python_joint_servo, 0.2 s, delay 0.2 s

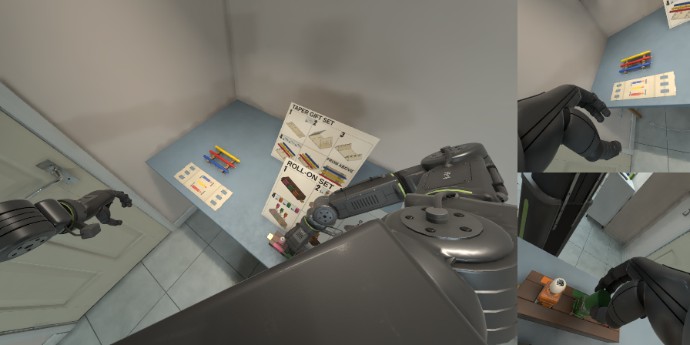R joints 46 72 -109 123 78 -28 -65, 195 -202 95, -1 -2 -100, -25 97 -2, 17, tips 13 25 104, 20 54 105, 6 54 104, -8 33 49, -18 33 44. L joints 110 78 -125 135 52 -49 52, 423 241 320, 0 0 -100, -94 33 0, 36, tips 13 -15 104, 20 -63 105, 6 -63 105, -8 -34 55, -18 -32 50. Torso joints 939. Base. Camera 119 -28 759, 53 -22 -82, -38 -92 0
right.servo_j([0.811, 1.250, -1.908, 2.143, 1.363, -0.486, -1.131])
right.gripper.move(0.017)
right.move_thumb(0.013, 0.025, 0.104)
right.move_index(0.020, 0.054, 0.105)
right.move_middle(0.006, 0.054, 0.104)
right.move_ring(-0.008, 0.033, 0.049)
right.move_little(-0.018, 0.033, 0.044)
left.servo_j([1.913, 1.367, -2.187, 2.363, 0.908, -0.853, 0.899])
left.gripper.move(0.036)
left.move_thumb(0.013, -0.015, 0.104)
left.move_index(0.020, -0.063, 0.105)
left.move_middle(0.006, -0.063, 0.105)
left.move_ring(-0.008, -0.034, 0.055)
left.move_little(-0.018, -0.032, 0.050)
torso.move(0.939)
base.move(0.000, 0.000, 0.000)

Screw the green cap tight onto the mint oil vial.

right.servo_j([0.026, 1.337, -1.269, 2.251, 0.055, -0.348, 0.475])
right.gripper.move(0.002)
right.move_thumb(0.015, 0.041, 0.099)
right.move_index(0.019, 0.045, 0.102)
right.move_middle(0.005, 0.047, 0.102)
right.move_ring(-0.008, 0.034, 0.047)
right.move_little(-0.018, 0.034, 0.044)
left.servo_j([1.913, 1.366, -2.186, 2.362, 0.909, -0.853, 0.899])
left.move_little(-0.017, -0.032, 0.050)
